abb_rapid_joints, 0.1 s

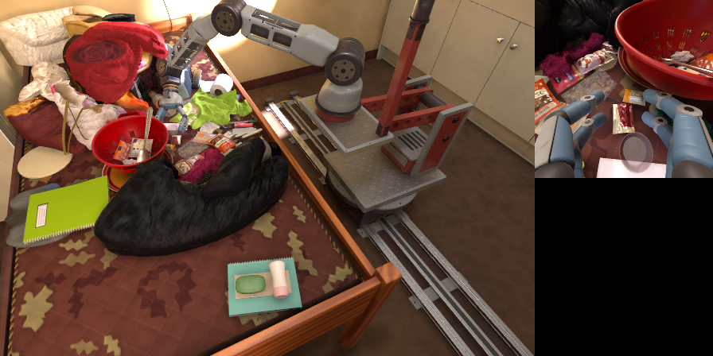R joints 39 69 67 49 74 -47, 926 -260 658, 26 73 -63, 94 -34 0, 53, tips 19 -34 147, 18 35 147, -18 35 146, -18 -35 146. Torso joints 266. Base. Camera 974 846 1504, -26 -62 -74, -92 40 -1
MoveAbsJ [39.2,69.2,66.8,49.5,74.0,-47.0], vmax, fine, tool0;
g_MoveTo 53.4;
Set_thumb [18.6,-34.4,146.8];
Set_index [18.4,35.0,146.7];
Set_middle [-18.4,34.6,146.4];
Set_ring [-18.4,-34.5,146.3];
Set_torso [266.0];
Set_base [0.0,0.0,0.0];

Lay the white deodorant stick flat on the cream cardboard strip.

MoveAbsJ [38.7,70.5,65.7,49.6,75.2,-48.6], vmax, fine, tool0;
g_MoveTo 53.3;
Set_thumb [18.6,-34.6,146.9];
Set_index [18.4,34.5,146.4];
Set_middle [-18.4,34.2,146.5];
Set_ring [-18.4,-34.4,146.4];
Set_base [0.0,0.1,0.0];
